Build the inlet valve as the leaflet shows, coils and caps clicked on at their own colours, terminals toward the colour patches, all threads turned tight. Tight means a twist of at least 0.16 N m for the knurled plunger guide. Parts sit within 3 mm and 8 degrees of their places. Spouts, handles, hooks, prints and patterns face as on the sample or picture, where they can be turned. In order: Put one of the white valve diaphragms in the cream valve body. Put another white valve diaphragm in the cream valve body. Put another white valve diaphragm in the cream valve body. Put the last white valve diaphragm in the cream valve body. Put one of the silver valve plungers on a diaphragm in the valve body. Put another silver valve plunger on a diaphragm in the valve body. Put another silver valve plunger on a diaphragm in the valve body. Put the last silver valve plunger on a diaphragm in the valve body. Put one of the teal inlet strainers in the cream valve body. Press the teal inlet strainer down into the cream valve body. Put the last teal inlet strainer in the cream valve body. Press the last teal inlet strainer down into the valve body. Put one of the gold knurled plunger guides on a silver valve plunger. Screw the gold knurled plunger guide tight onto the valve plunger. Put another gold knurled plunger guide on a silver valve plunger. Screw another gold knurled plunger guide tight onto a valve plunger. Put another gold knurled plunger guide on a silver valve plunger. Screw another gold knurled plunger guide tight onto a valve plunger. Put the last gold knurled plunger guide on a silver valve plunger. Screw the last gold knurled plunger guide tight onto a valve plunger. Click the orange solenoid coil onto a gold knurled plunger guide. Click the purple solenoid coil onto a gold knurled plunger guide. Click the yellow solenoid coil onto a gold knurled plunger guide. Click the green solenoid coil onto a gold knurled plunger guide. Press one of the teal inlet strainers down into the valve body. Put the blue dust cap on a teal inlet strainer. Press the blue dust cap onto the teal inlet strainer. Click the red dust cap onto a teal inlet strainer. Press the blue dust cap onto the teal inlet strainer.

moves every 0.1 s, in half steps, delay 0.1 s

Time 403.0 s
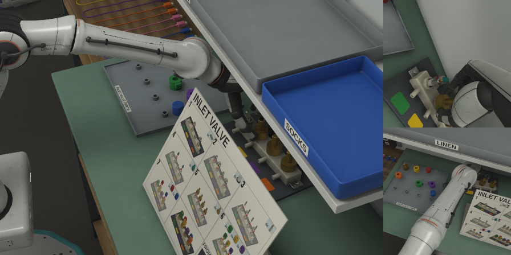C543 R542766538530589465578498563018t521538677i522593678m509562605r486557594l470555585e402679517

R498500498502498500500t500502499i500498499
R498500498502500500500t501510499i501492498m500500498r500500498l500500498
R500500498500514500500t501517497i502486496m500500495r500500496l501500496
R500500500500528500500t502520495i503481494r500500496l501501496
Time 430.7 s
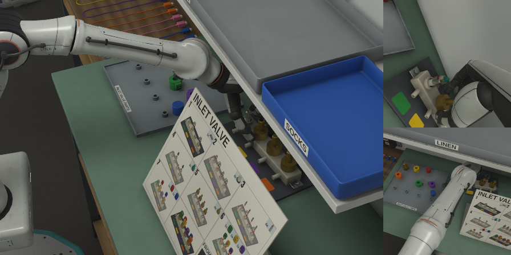C543 R542767538531588465578498563025t521534677i522600678m509561604r486557593l470556585e402679517

hold
Rt500504500i499496500
Rt500506500i499494500
Rt500506500i500493500
Rt500501500i500493500
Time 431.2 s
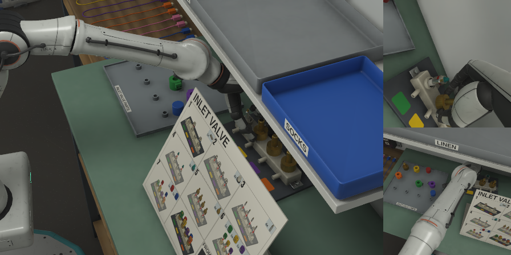C543 R542767538531588465578498563019t521538677i521595679m509562605r486557593l470556585e402679517

Ri500496499
Rt501509498i501492498m500500499r500500499l500500499
Rt501517496i502486496m500500496r500500496l500500496
Rt501516496m500500495l501500496
Rm500500495r500500496l501501496
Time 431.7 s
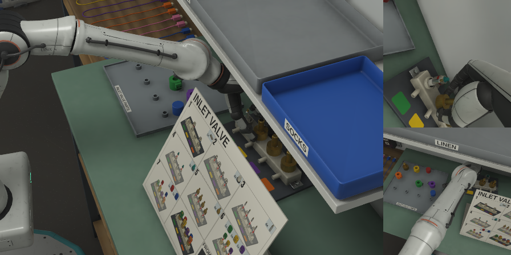C543 R542767538531589465578498563016t521540677i522592678m509562601r486557590l470556581e402679517

R498498500500498500500m500500496r500500496l501501496
Ri502486496m500500496r500501496
R498498500500498500500t501514497m500500496r500501496l500501497
Rm500500496r500501496l500501497
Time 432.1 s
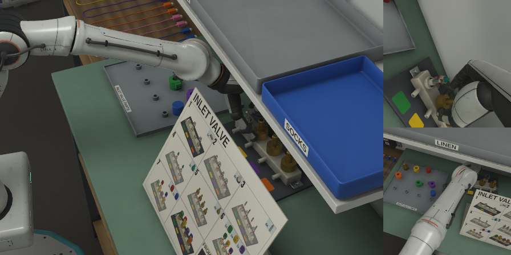C543 R542767538531588465577498564016t521540677i522592678m509562596r486557586l470557578e402679516

R500498500502512500500m500500496r500501496l500501497
R500498500502526502500t501509498i501491498m500500496r500501497l500501497
R502498502500534502500t501510498m500501496r499502498l500501497
R502498502500542500500t501512497i501488497r499502498l500501498
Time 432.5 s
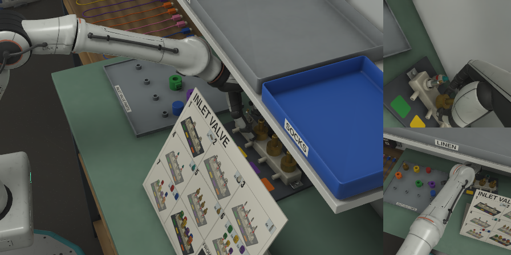C543 R542767538526589463584498554016t521540677i521593678m509562591r486558581l469559574e403679517

R504498502500546500500t502514496i502486496m500502499r499502499
R504498502500550500500t502516496i502484496r500502499
R506498502500558498500t502517496i503482495
R508498500500570498500t502519495i503481494
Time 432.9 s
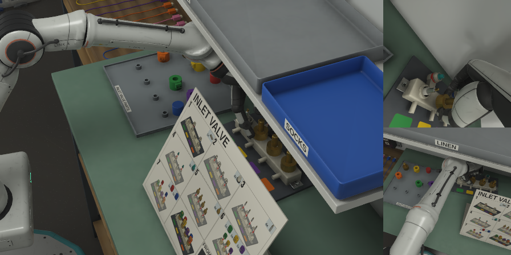C543 R542767538511590457598498520017t521540676i521592678m509564589r486561580l469559572e407683523

R508496500500572500500
R506496500498568500500
R506496498498560498500i503482495
R504496498498548498500
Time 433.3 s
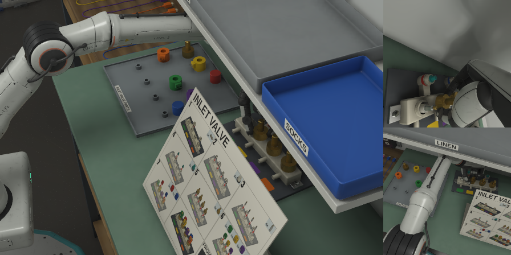C543 R543767538489590459595498469017t521540677i521592678m509564589r486561579l469559572e419695531

R502496498498530500500
R500498500498514500500
hold
hold
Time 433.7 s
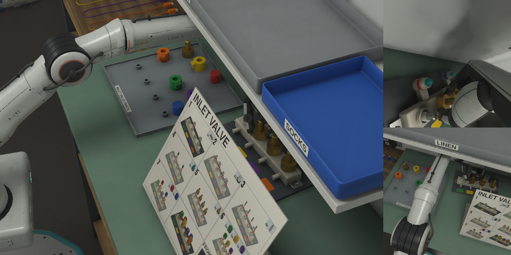C543 R543767538482590461587497451017t521540676i522592678m509564589r486561579l469559572e427706536

Rt502514497i502487497
Rt500504499i500496499
R498496500500484500500t500499500i500501500
R496496500500466500500t500499500i500501500
R494496498498450500500t500499500i500502500
